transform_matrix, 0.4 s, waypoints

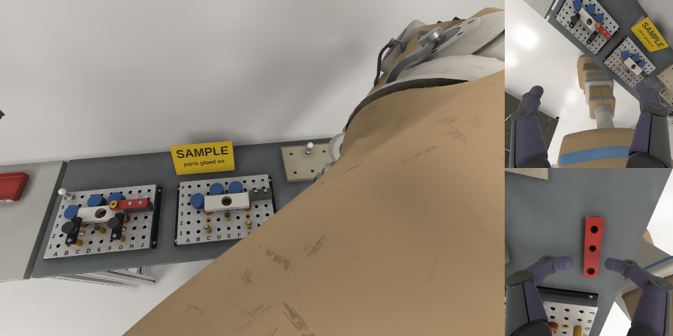R 69 -344 36, -1 -1 -100, -82 58 0, 40, tips 0 -28 130, 0 28 130. L 402 77 527, 0 0 -100, 0 -100 0, 126, tips 0 75 146, 0 -74 147. Base. Head -49 60. Camera 57 -53 722, 33 -37 -87, -75 -66 0
right matrix: -0.576 -0.817 -0.006 0.069 -0.817 0.576 -0.005 -0.344 0.008 0.002 -1.000 0.036; gripper: 0.040; thumb: 0.000 -0.028 0.130; index: 0.000 0.028 0.130
left matrix: 1.000 0.000 -0.003 0.402 0.000 -1.000 0.002 0.077 -0.003 -0.002 -1.000 0.527; gripper: 0.126; thumb: 0.000 0.075 0.146; index: 0.000 -0.074 0.147
base: 0.000 0.000 0.000
head: -0.852 1.049

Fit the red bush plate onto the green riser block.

right matrix: -0.586 -0.810 0.001 0.064 -0.810 0.586 -0.002 -0.340 0.001 -0.002 -1.000 0.024
left matrix: 1.000 -0.001 -0.002 0.402 -0.001 -1.000 0.002 0.077 -0.002 -0.002 -1.000 0.527
